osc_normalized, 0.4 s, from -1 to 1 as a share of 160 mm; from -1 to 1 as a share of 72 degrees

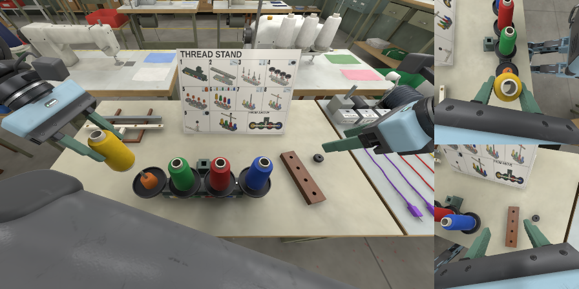R 483 -184 969, 32 35 -88, 73 -68 -1, 70. L 319 302 970, 2 -49 -87, -100 -3 0, 49. Base. Head 17 53. Camera 210 22 1221, 57 17 -80, 29 -96 0

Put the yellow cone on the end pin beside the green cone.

[0.153, -0.333, -0.085, 0.016, -0.017, -0.170, -0.28, -0.046, -0.264, 0.050, -0.003, 0.003, -0.173, 0.37, 0.000, 0.000, 0.000, 0.000, 0.000]
